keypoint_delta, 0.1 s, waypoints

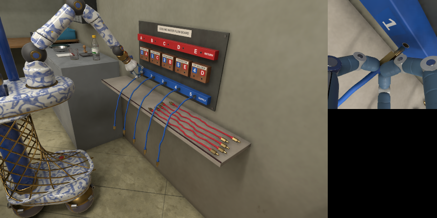R -157 448 1384, 51 78 35, 78 -25 -58, 5, tips 0 -13 133, 6 3 125, -9 9 134. Base. Camera 1314, 2 46 89, 100 -4 0

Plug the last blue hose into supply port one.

R501498499501499499495501505t500508494i500501501m508490492 B500500500
